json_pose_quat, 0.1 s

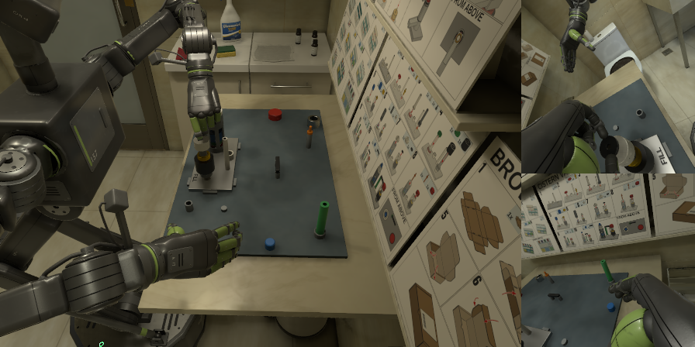R 402 -279 180, -1 82 -57, 100 1 -1, 96, tips 15 -12 123, 21 106 124, 4 106 125, -13 107 122, -28 104 102. L 349 29 171, 1 0 -100, -15 99 0, 13, tips 17 -27 107, 17 -65 108, 6 -45 65, -10 -42 57, -22 -41 52. Base. Camera 518 -675 674, -2 74 -67, 100 2 0
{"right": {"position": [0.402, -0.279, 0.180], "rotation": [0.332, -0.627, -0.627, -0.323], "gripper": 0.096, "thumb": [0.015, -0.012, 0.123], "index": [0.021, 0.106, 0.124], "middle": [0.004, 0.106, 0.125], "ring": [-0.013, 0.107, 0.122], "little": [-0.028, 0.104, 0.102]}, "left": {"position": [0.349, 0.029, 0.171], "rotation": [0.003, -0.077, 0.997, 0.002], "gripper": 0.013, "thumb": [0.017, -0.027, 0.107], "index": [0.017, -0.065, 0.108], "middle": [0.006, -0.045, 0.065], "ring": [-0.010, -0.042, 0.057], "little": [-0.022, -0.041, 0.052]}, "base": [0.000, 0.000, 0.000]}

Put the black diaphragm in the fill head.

{"right": {"position": [0.401, -0.280, 0.180]}, "left": {"position": [0.349, 0.028, 0.171], "rotation": [0.000, -0.077, 0.997, 0.000], "gripper": 0.000, "thumb": [0.018, -0.029, 0.105], "index": [0.019, -0.061, 0.107], "ring": [-0.011, -0.042, 0.057], "little": [-0.021, -0.040, 0.053]}}
